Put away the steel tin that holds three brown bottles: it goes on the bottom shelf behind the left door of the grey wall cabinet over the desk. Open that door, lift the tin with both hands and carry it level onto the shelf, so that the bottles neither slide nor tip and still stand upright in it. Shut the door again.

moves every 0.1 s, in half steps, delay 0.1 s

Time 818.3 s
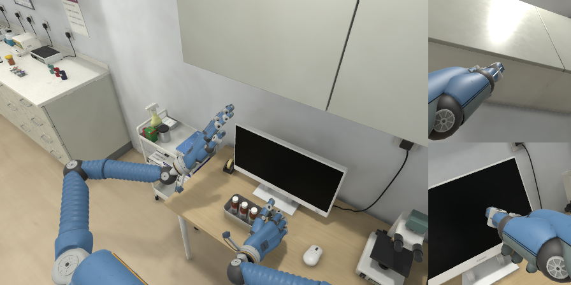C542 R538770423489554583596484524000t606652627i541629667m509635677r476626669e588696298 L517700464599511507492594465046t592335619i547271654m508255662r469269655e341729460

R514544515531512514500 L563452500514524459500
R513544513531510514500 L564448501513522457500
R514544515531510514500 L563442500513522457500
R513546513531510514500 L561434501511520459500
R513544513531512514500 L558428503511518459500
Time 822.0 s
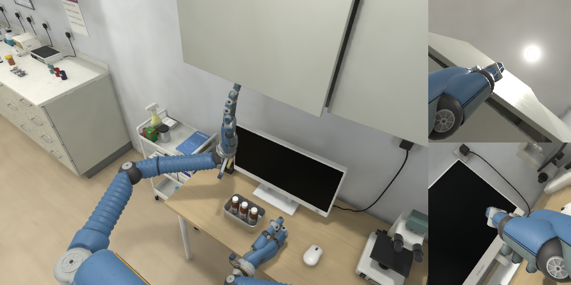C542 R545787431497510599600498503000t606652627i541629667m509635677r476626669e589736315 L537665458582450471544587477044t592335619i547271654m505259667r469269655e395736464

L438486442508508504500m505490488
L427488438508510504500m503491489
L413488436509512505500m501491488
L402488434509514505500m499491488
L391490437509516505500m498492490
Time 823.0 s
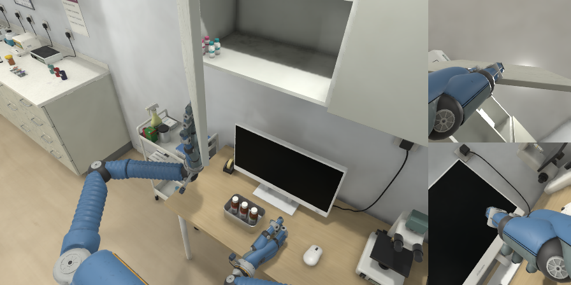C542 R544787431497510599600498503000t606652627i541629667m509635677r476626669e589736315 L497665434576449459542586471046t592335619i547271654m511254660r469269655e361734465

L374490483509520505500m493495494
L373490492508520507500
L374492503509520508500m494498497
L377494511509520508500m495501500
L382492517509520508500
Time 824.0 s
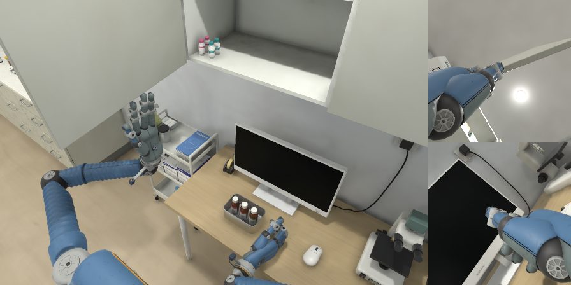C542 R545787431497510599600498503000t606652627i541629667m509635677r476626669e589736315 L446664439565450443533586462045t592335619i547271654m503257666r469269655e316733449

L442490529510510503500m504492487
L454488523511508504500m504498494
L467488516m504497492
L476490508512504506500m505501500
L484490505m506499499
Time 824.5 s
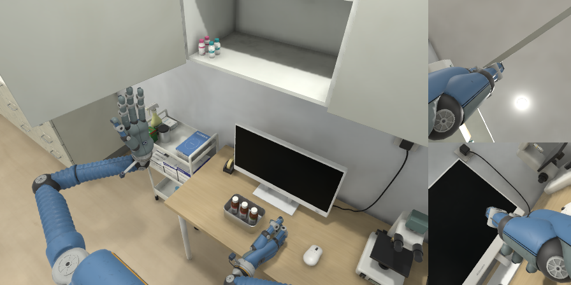C542 R544787431497510599600498503000t606652627i541629667m509635677r476626669e589736315 L434664446561449439531586459048t592335619i547271654m505251653r469269655e309733444

Lm506499500
L494490499512498503500m506499500
L498490494m506499499
Lm506498500
Lm506498500
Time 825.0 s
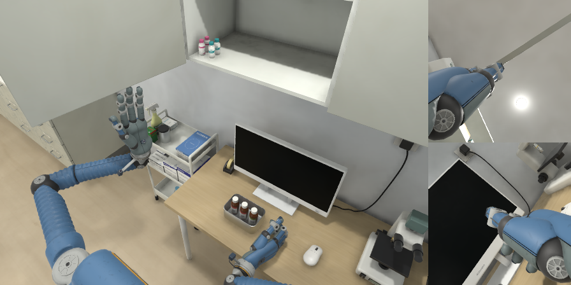C542 R544787431497510599600498503000t606652627i541629667m509635677r476626669e589736315 L432664448560449438530586458046t592335619i547271654m506255659r469269655e308733443

L499502488510496503500m507499500
L496522485509496505500m507499500
L499550486505496509500
L510574490495496514500m498501502
L527586492486496518500m495501502
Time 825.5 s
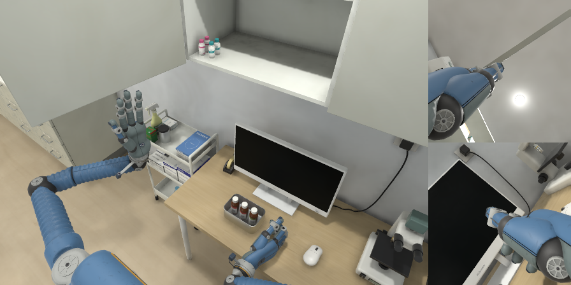C542 R544787431497510599600498503000t606652627i541629667m509635677r476626669e589736315 L431669446562451439528587460047t592335619i547271654m513254660r469269655e306734442

L550594489480496523500m495501502
L567596489476496528500
L578598490473496531500m499501501
L581596494472496532500
L581596494472496532500
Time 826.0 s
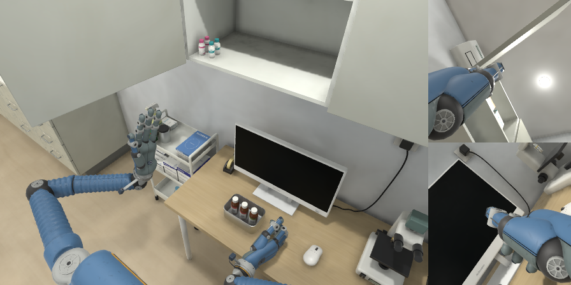C542 R545787431497510599600498503000t606652627i541629667m509635677r476626669e589736315 L444691445572453450515582445046t592335619i547271654m508255663r469269655e303737440

L581596494472494532500
L580598492472494532500
L577598492473494531500
L574600491473494531500
L571602491473496531500
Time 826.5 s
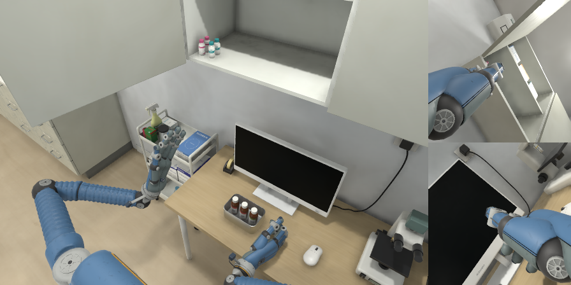C542 R544787431497510599600498503000t606652627i541629667m509635677r476626669e589736315 L462713445584460463500568427046t592335619i547271654m508255663r469269655e307740442

L567602489472496532500e529518518
L566604487472496532500e530520520
L562604485472494532500e533522520
L561608484470494530500e541526524
L558610483470494530500
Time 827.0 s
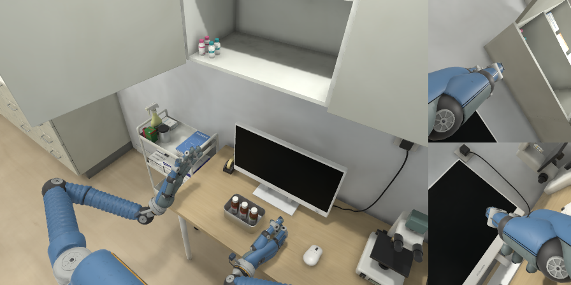C542 R544787431497510599600498503000t606652627i541629667m509635677r476626669e589736315 L477737444592472474490549413046t592335619i547271654m508255663r469269655e314744447

L557610482472494529500
L554610481472494529500
L550612479470494530500
L547612476469496529500
L543610474471496528500
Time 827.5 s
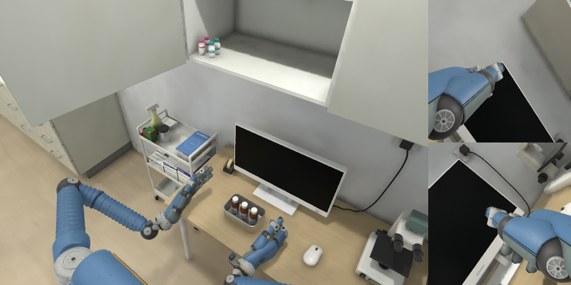C542 R544787431497510599600498503000t606652627i541629667m509635677r476626669e589736315 L489763441598486483487524404046t592335619i547271654m508255663r469269655e325750453

L541608471472496526500e560530522
L535596473477496525500e556528517
L527576476481496522500e545524513
L516550485488498514500e534512509
L508524491e515502506
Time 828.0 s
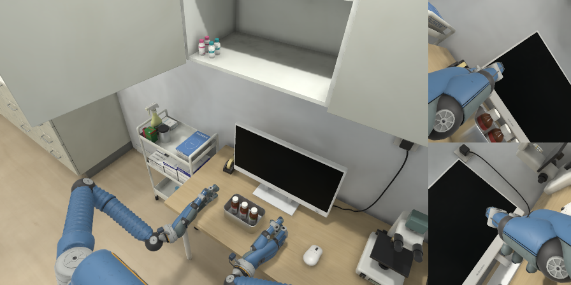C542 R544787431497510599600498503000t606652627i541629667m509635677r476626669e589736316 L497785437599499488488503401046t592335619i547271654m508255662r469269655e338756457

Le507498502
hold
hold
hold
hold
hold
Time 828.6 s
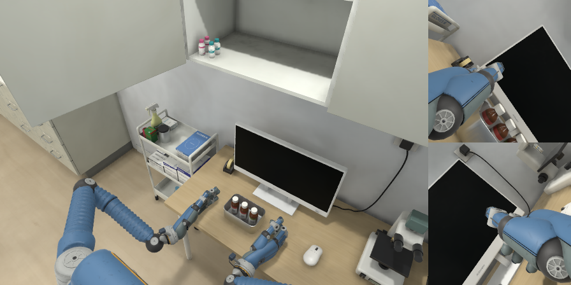C542 R544787431497510599600498503000t606652627i541629667m509635677r476626669e589736316 L497787436599501487487501401046t592335619i547271654m508255662r469269655e340757458

L502496499
hold
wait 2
R493510510501502502500 L514508492
R484524525504502505500 L529520485
R472540542506502508500 L546534477
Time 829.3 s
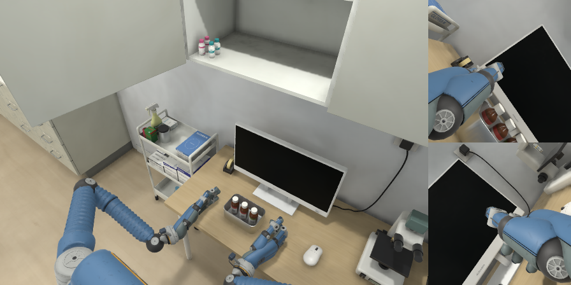C542 R544788432498510600600498502000t606652627i541629667m509635677r476626669e589736316 L498788436599501487487501401046t592335619i547271654m508255662r469269655e340757458

R468542550506502508500 L555536473500502500500
R461532545 L554526469
R462516536 L546512467
R470504520 L536502472
R481498512 L531498478
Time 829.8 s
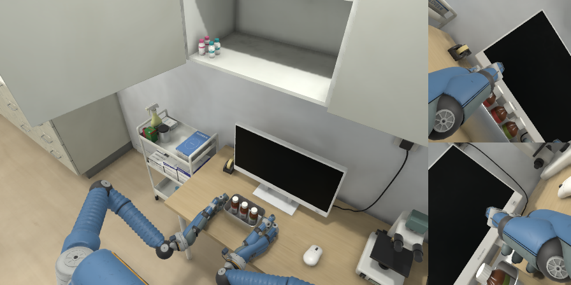C542 R537795442499506600600502501000t606652627i541629667m509635677r476626669e582745327 L509794430599501486486501401046t592335619i547271654m508255662r469269655e355764460

R489498506 L528498484e535510503
R489498506501498502500 L529498482e531512501
R489496506m500498500r501497501 L528496481m500503504
R488496507 L527496482m500505506r501504505
R488494507m500496500r501496501 L522492483m500507508
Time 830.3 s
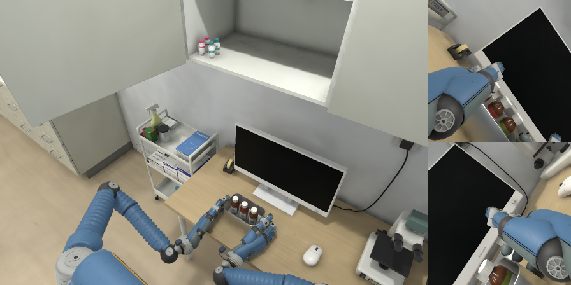C542 R536795443500507600600501500000t606652627i541629667m509638677r476629669e580746330 L514795429600503491491502400048t592335619i547271654m508250656r469264649e364767460

R488490507r500495500 L518488484r501506508
R489484506m500495500r500494500 L515478483m500509511r501507509
R489474506 L513470485m500509511r501509511
R489466506m500494500r501493500 L512460486m501510512r502510512
R488460507r501492500 L512458486m501512513r502510513
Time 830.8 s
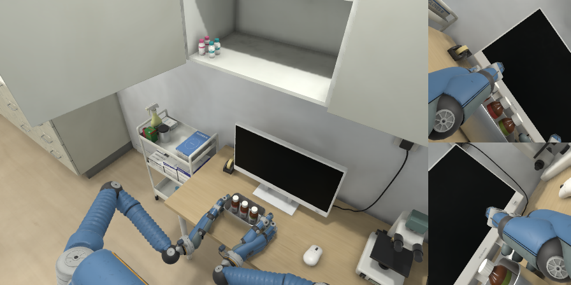C542 R536794443501508600600501499000t606652627i541629667m508638678r476629669e580745330 L515793429600503493493501400048t592335619i547271654m507250656r468264649e367767461

R488462507m500493500 L513460485m501513514r502511513
R488468507r501492499 L515466483m501513514
R488478507m500493499 Lr503509510
R486484508r501492499 Lm501511513r503509510
Rr501492499 Lm502512514r503511511
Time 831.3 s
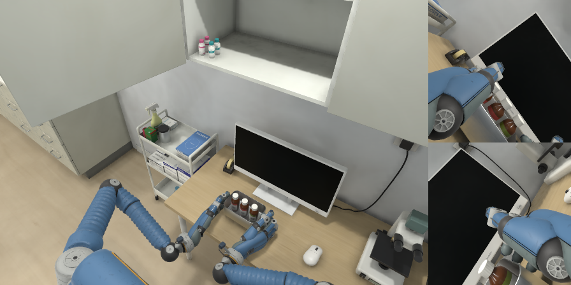C542 R536788443501508600600501499000t606652627i541629667m508636677r476627669e581741329 L514788429600504494494501400047t592335619i547271654m507253659r468266653e367763462

Rr501492499 Lm502513515r504511512
Lr504512512
Lm502513514r503512512
Lr503512512
Lm501512513r503511512
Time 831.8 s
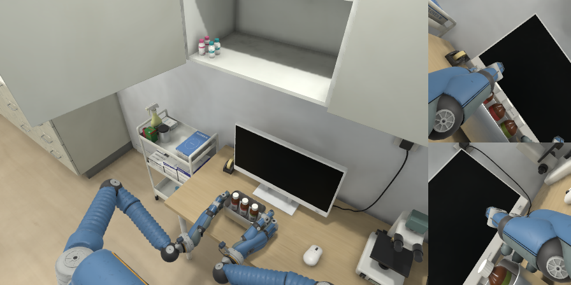C542 R536788443501508600600501499000t606652627i541629667m508636677r476626668e581741329 L514787430600504495495502400046t592335619i547271654m508255662r470269655e367764462

Rm501493500 L517488479m501512513r503512513
R488478507r501493500 L521474479499518496500
R494460505504492505500 L526458478499516496500m501512512r502511512
R500434503r500493501 L536432475499514496500m501511511
R504414499504490505500e525452461 L544414472500514497500e524458509
R507390500505488504500e529438450 L550390467502512496500e537448512
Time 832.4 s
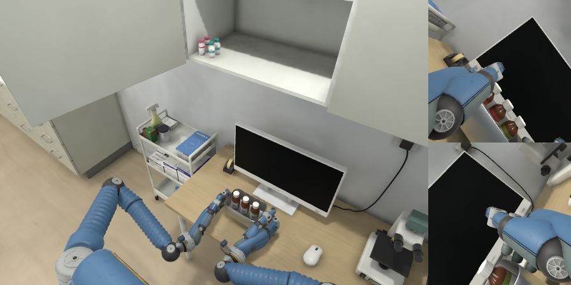C542 R538782442500508600600502500000t606652627i541629667m508635677r477626669e582737327 L516782429600505498498501400045t592335619i547271654m508256663r469270656e370762462

R509374498505488504500e532426440 L553374467502510496500e549436511
R509362498505488504500e527418439 L553360467502510496500r503510510e550426509
R506356498504488502500e524418436 L550356467502510496500e546420510
R502354499505488504500m501495499r501493499 L545354470502510496500m501510510e533420507
R498352501507488502500 L539354472504512495500
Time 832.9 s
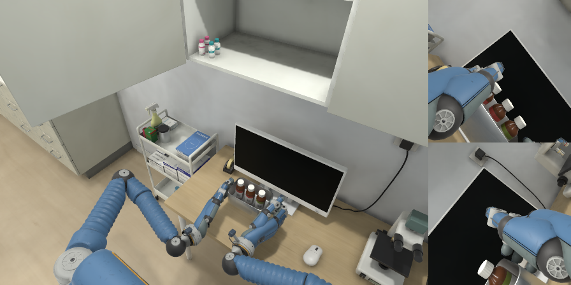C542 R543757440495509600600502505000t606652627i541629667m508635678r476626669e589720314 L523756427600506505505502400045t592335619i547271654m508256663r469269656e385750464

R492352503 L535354476502514493500r503509510
R489350506507490502500 L529354478502514493500m500510510
R484352505 L523354480e480414500
R481352505m500496500r500494499 L517352479e473424498
R477352503506492501500 L513352480
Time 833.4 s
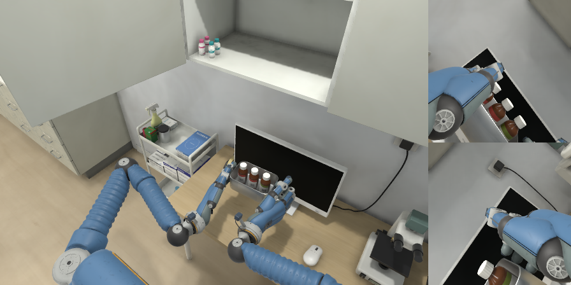C542 R545727439492508599600503508000t606652627i541629667m509634677r477626669e590703301 L526727426599506509509502400046t592335619i547271654m508255662r469268654e394729464

R472350504e486442473 L508352481
R470352503507492502500e485446477 L503354480m501511512r503511512
R467356503m500496501e481448482 L499356478
R463354501e478446484 L494354479502522493500
R462354499e473446488 L491356479
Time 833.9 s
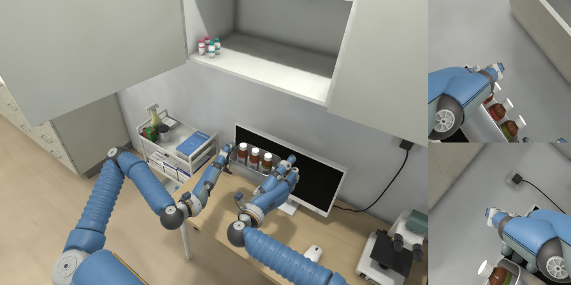C542 R543697439491507599600503509000t606652627i541629667m508635677r476627669e586688293 L524697425599506509508502400046t592335619i547271654m508255662r469268655e391710461

R458356497e471446492 L487356477r503512512
R454358500r501493500e469448496 L485356477501522492500
R454358500e469450499 L485358477m501511512
R453358498e466452501 L483360478501524494500r504511511
R456358498505494504500e467454503 L486360478501524494500
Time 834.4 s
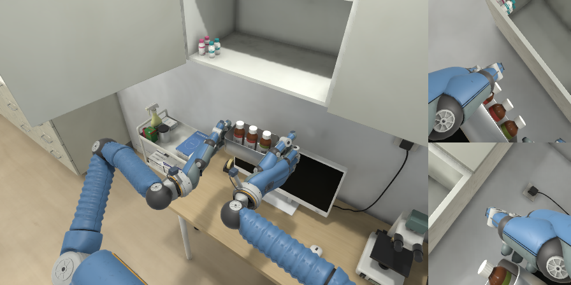C542 R538668437491508599600503509000t606652627i541629667m508636678r476627669e580675288 L519668424600506507506501400046t592335619i547271654m508255662r469269655e383694457

R458358497e465456504 L487358477
R460356500e465458507 L490358477501522492500
R463356501m500495499 L493356478
R467356503 L499358478e491478489
R468354502508492501500r501492499 L503356480502520493500e500478487
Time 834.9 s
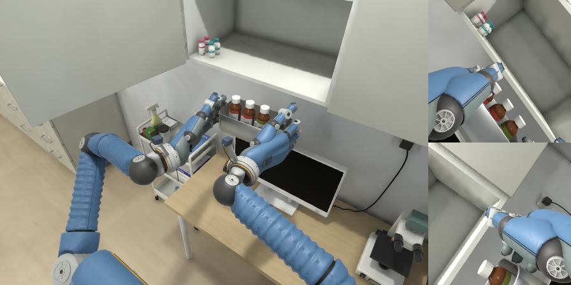C542 R534639436490508599599504509000t606652627i541629667m508636678r476627669e571663286 L513638422600506504504501400046t592335619i547271654m508255663r470269655e377681451

R474354502m500494499 L508358481r503510511e509476485
R477356503 L512358483m500511511e515474483
R479362506 L515364483e519476483
R480370507508494504500 L516372485e523480485
R485390517 L520392493r502511511
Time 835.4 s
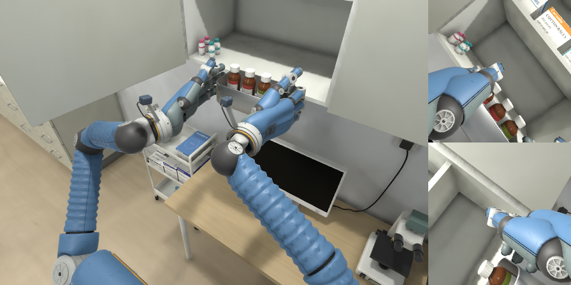C542 R533610436489508599599504511000t606652627i541629667m508635677r477626668e562654287 L512609422600507503503501400046t592335619i547271654m508255662r470269655e379669443

R491410527m501495501 L525412503
R501434544508494501500 L537438522
R509452561r500494500 L546456537r503510511
R522474581 L559476558e532542531
R531490597 L569490573m501510511e535552539
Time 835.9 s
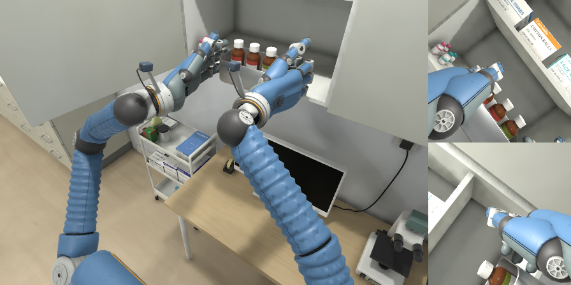C542 R537594443487508599599505512000t606652627i541629667m509635677r477626669e555650293 L516593429600507503503501400046t592335619i547271654m507256663r469269656e383662437

R541500610m500496501r500494500 L580502585r503509510e542558541
R550504615 L587504590m501510511e544556537
R554506613 L591508589e550554532
R554506607 L592508583
R546508593 L584510569
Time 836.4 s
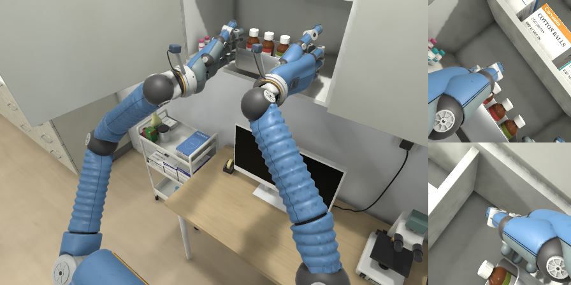C542 R551595465487508599599505513000t606652627i541629667m508636678r476626669e551653308 L530594452600507502502501400046t592335619i547271654m507255662r469269655e391668441

R534510577 L573514552r504510510
R515518556 L555520529
R500522536 L540526510
R489522521m501495500r501494499 L528526491
R481518512 L521522481m501510510
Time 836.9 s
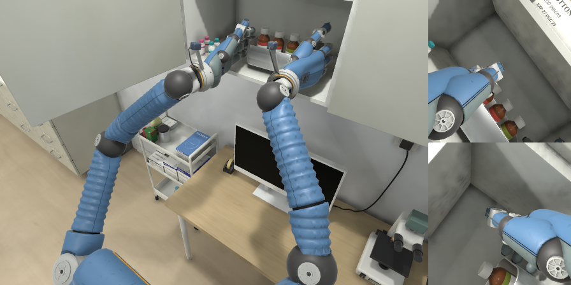C542 R561600478487507599599504513000t606652627i541629667m508636678r476626669e549658318 L540599466600505502502501400045t592335619i547271654m508256663r470269656e396672443

R479514509 L519520478
R476514505m500496499r500495499 L517518479e510540523
L517512479500518497500e511536521
Re500516523 Lr503508509
Rm500497500 L519500478m500509509r502508509
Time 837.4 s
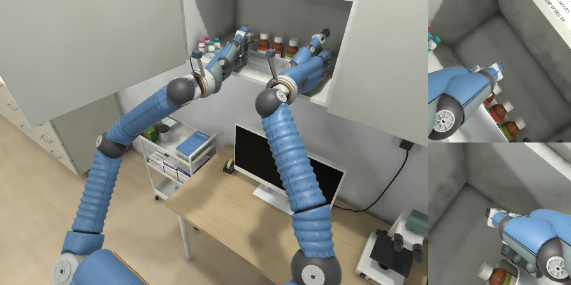C542 R562603478488506599599504512000t606652627i541629667m509634677r477626668e551659318 L541603466600504503503501400045t592335619i547271654m509256663r470270656e396676445

Lm500508509
Lm499508509
Rm500498500r500496500 L517498479r501508509
R482498506 L511498484500516497500m499509509
R485498504m500498501r500496501 L501498489502514499500
